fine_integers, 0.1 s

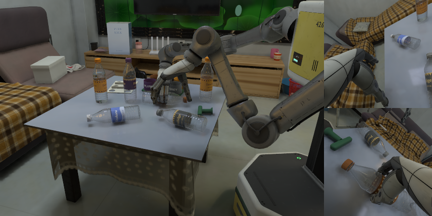R 586 -385 534, 0 0 -100, 27 96 0, 59, tips 13 14 134, 25 89 135, 6 90 135, -11 89 131. L 596 0 684, 0 0 -100, -100 0 0, 104, tips 9 10 133, 25 -112 135, 6 -113 135, -11 -113 131. Base. Camera 692 850 1022, -6 -91 -40, -100 7 0
58617,-38542,53384,-4250,-31126,20,5866,1266,1442,13389,2463,8900,13535,636,8957,13512,-1119,8943,13136,59649,-48,68365,22217,-22211,-50,10370,877,992,13309,2489,-11245,13485,650,-11257,13531,-1136,-11327,13128,0,0,0

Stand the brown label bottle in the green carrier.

58693,-38504,53552,-4249,-31126,19,4151,1346,3122,13189,2448,7725,13399,636,8157,13412,-1114,8701,13128,59647,-48,68370,22216,-22213,-25,10370,877,992,13309,2489,-11245,13485,650,-11257,13531,-1136,-11327,13128,0,0,0
